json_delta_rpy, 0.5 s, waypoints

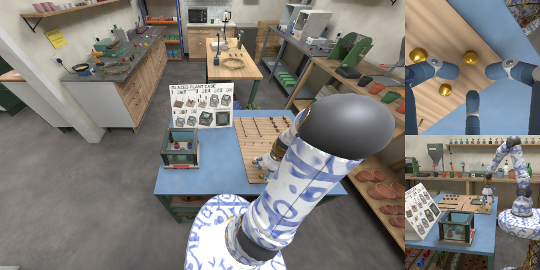R 330 -164 965, -1 1 -100, -28 96 1, 35, tips 0 -26 133, 22 13 133, -22 13 132. Base. Head 0 49. Camera 18 151 1605, 66 0 -75, 0 -100 0

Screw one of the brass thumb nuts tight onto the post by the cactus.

{"arm": {"position": {"x": 1.3, "y": -2.6, "z": -57.0}, "thumb": {"thumb_x": 0.0, "thumb_y": -0.1, "thumb_z": 0.0}, "index": {"index_x": -0.7, "index_y": -0.6, "index_z": -0.6}, "middle": {"middle_x": -0.5, "middle_y": 0.1, "middle_z": 0.6}}, "head": {"pan": -0.1, "tilt": 0.0}}
